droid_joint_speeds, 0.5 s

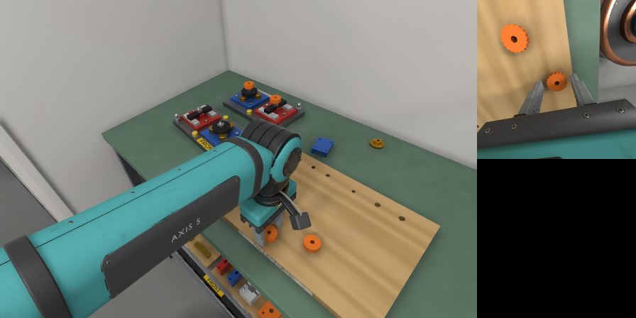R joints -14 -7 110 0 76 -86, 568 128 46, 0 0 -100, -98 -18 0, 48. Camera 359 -126 560, 38 63 -68, 81 -58 -8

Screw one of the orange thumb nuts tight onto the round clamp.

[0.00, 0.00, 0.02, 0.00, -0.02, 0.00, 0.56]
